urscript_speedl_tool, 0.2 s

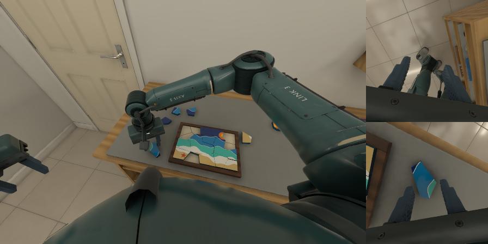R -123 436 270, 0 100 0, -91 0 -42, 44. L -400 337 111, 0 100 0, 71 0 70, 56. Base. Head -13 48. Camera 485, 0 74 67, 100 0 0

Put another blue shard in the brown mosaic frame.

speedl(in_tool([0.000, 0.000, 0.031, 0.00, 0.00, 0.00]), a=5) # right
rq_move(152) # right
speedl(in_tool([0.000, 0.000, 0.000, 0.00, 0.00, 0.00]), a=5) # left
rq_move(126) # left
set_base([0.000, 0.000, 0.00])
set_head([0.00, 0.00])
